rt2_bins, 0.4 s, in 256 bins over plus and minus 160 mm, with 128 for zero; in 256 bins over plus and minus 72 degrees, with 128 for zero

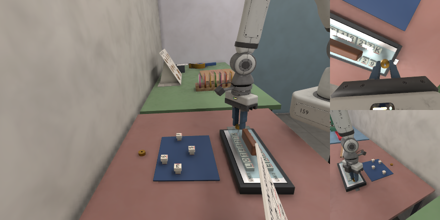R 359 -140 60, 0 0 -100, 8 -100 0, 24. Base. Camera 801 394 397, -27 -89 -37, -94 32 -9

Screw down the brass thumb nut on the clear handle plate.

0 128 128 128 128 128 110 165 128 128 128
